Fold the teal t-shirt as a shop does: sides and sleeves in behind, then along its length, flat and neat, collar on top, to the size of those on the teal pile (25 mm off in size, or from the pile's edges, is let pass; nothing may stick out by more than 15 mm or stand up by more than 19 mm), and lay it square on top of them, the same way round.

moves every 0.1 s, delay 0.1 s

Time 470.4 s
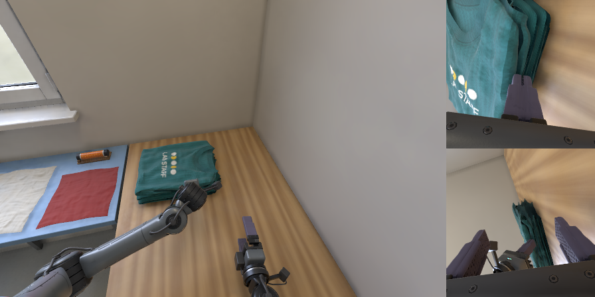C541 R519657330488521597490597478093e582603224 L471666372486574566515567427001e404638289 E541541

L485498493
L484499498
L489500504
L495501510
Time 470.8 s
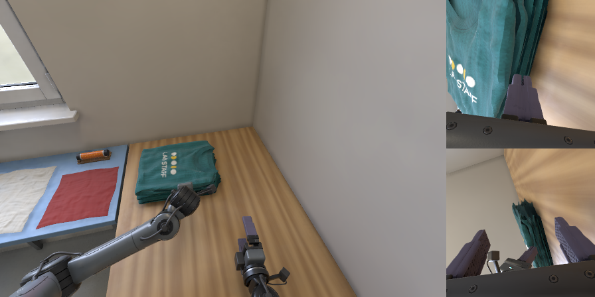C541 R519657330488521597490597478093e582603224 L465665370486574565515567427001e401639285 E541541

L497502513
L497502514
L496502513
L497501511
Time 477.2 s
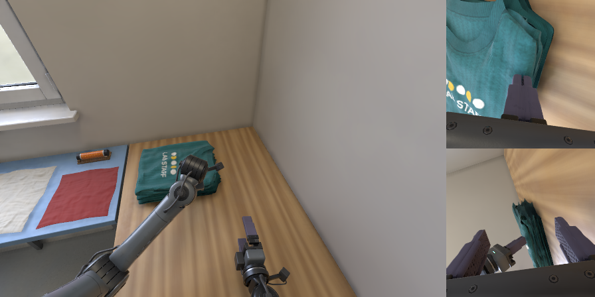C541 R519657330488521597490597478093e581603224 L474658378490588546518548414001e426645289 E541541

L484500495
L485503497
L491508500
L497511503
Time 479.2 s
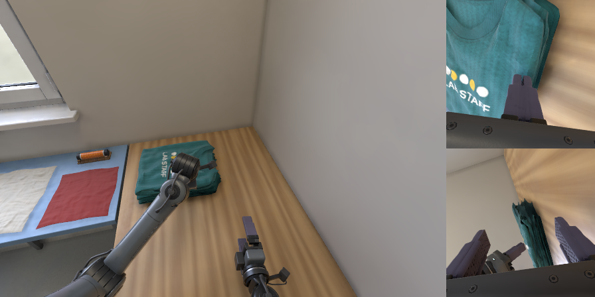C541 R519657330488521597490597478093e582603224 L469656378490588545518547413001e425646288 E541541

L511488510498500499500
L512488510
L513488509499500500500
L511489509499500500500
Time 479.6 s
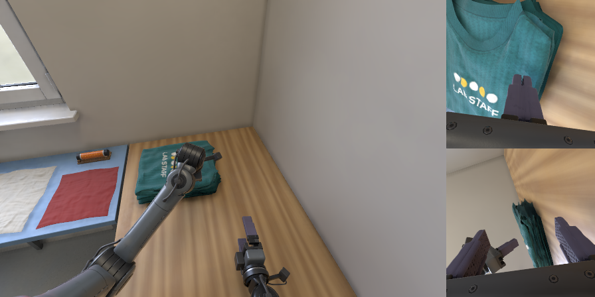C541 R519657330488521597490597478093e582603224 L475651383490590543518544412001e432641295 E541541

L509490508498500500500
L508492506
L504496503
hold
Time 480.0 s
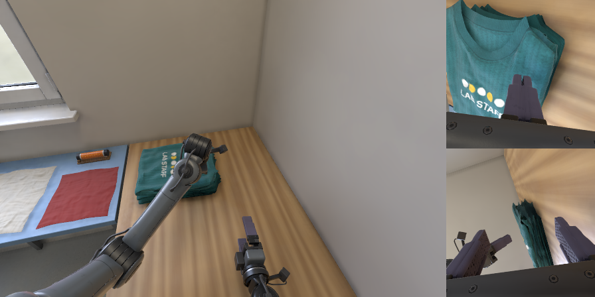C541 R519657330488521597490597478093e582603224 L478647386490590541518543411001e436639299 E541541

hold
hold
L499496496502500500540
L497492490504500500540
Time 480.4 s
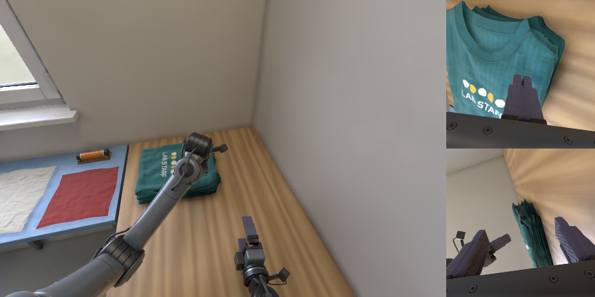C541 R519657330488521597490597478093e582603224 L478647386490590542518543412001e435639299 E541541

L495490485505500501540
L493488483506500501540
L492488482507500501540
L491490480507500502540
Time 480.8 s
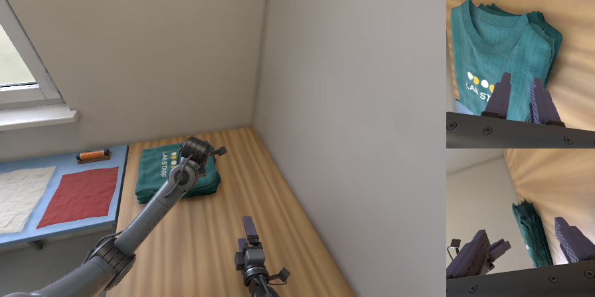C541 R519657330488521597490597478093e582603224 L476642380489587548518549415036e429640297 E541541

L490492478507500502540
L489493477506500501529
L488494476506500501500
L487495475506500502500
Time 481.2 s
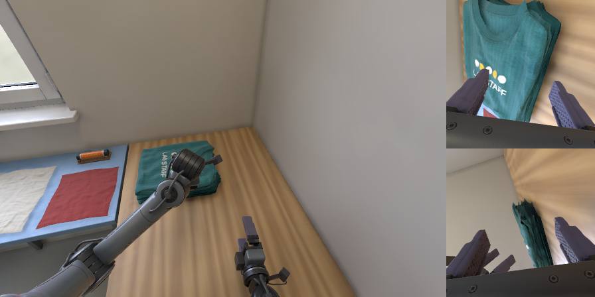C541 R519657330488521597490597478093e582603224 L471638369487580558517560421094e412639293 E541541

L486496475506500502500
L485497476506500501500e467490490
L485497477506500501500e467488491
L485497478505500501500
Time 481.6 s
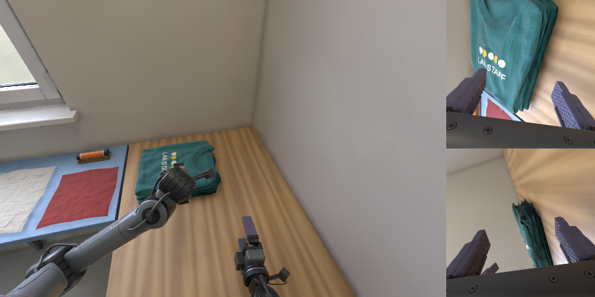C541 R519657330488521597490597478093e582603224 L465636358486574566515567428094e397634290 E541541

L486498480505500501500
L488499482504500501500
L489500484503500501500
L491500487503500501500
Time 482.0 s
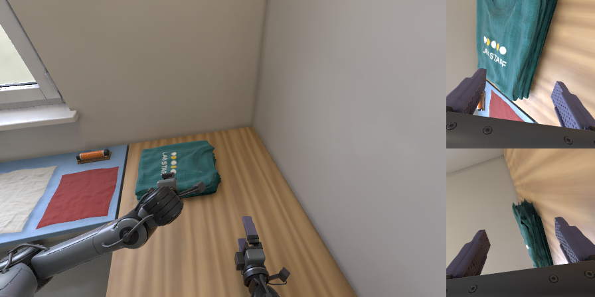C541 R519657330488521597490597478093e582603224 L459635349485569571514573433094e384626288 E541541

L495500493
hold
hold
hold
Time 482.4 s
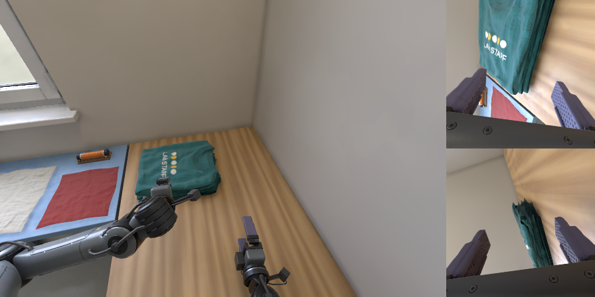C541 R519657330488521597490597478093e582603224 L457635347484567573513574434094e382623287 E541541

hold
hold
hold
hold
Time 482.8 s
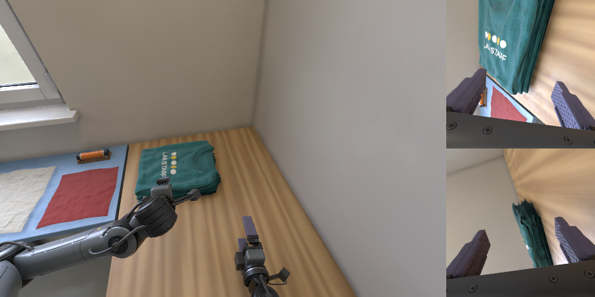C541 R519657330488521597490597478093e582603224 L457635347484567572513574434094e382623287 E541541

hold
hold
hold
hold
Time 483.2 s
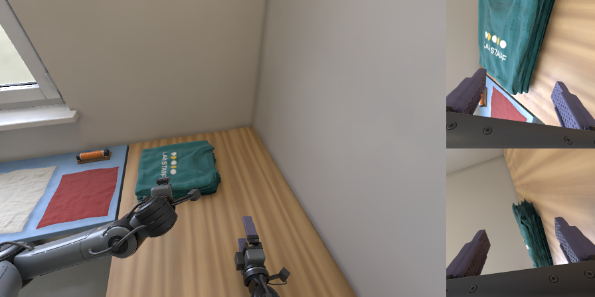C541 R519657330488521597490597478093e582603224 L457635347484567572513574434094e382623287 E541541

hold
hold
hold
hold
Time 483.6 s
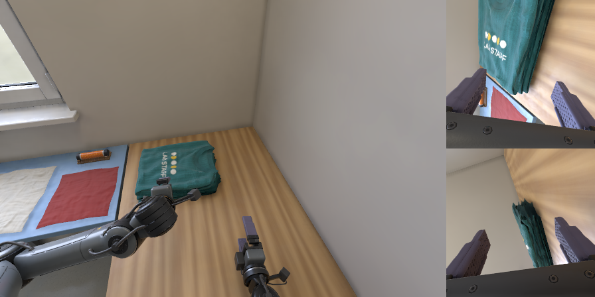C541 R519657330488521597490597478093e582603224 L457635347484567572513574434094e382623287 E541541

done
